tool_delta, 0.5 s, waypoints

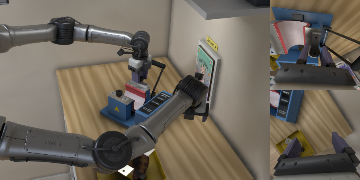R 199 768 1003, 8 88 47, 98 0 -17, 94. L 35 854 1371, 0 100 0, 68 0 73, 36. Camera 1003, 1 56 83, 100 -2 0

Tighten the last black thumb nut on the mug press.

R500500500 L500499500500500499464
